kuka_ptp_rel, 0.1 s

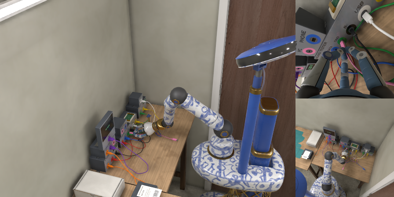R joints -10 44 -30 127 157 56 23, 622 -103 880, 89 -1 -47, -47 -6 -88, 0, tips 0 -4 148, 7 4 149, -8 4 149. Torso joints 507. Base. Camera 140 1453 2189, 20 -82 -54, -98 -21 -4

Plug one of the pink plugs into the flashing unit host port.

SET_thumb({thumb_x 0.0, thumb_y -6.6, thumb_z 1.5})
SET_index({index_x 7.0, index_y 3.9, index_z 2.0})
SET_middle({middle_x -6.1, middle_y 3.4, middle_z 2.5})
